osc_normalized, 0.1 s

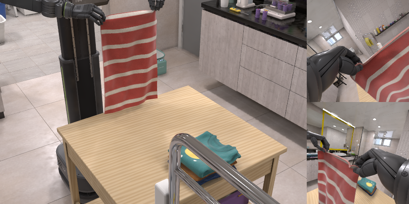R 515 -130 1286, 12 75 -65, 77 34 54, 0, tips 13 36 103, 18 47 106, 4 49 105, -10 43 103, -24 45 92. L 512 115 1287, 41 -23 -88, -89 10 -44, 0, tips 15 -37 103, 18 -48 105, 3 -48 105, -11 -43 102, -23 -45 92. Base. Camera 1897 -773 1776, -73 47 -50, 54 84 -1

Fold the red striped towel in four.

[0.011, 0.003, -0.015, 0.001, 0.008, 0.001, 1.00, 0.000, 0.000, 0.000, 0.000, 0.000, 0.000, 0.000, 0.000, 0.000, 0.000, 0.000, 0.000, 0.000, 0.000, 0.000, 0.011, 0.001, -0.014, 0.000, 0.000, 0.000, 1.00, 0.000, 0.000, 0.000, 0.000, 0.000, 0.000, 0.000, 0.000, 0.000, 0.000, 0.000, 0.000, 0.000, 0.000, 0.000, 0.000, 0.000, 0.000]
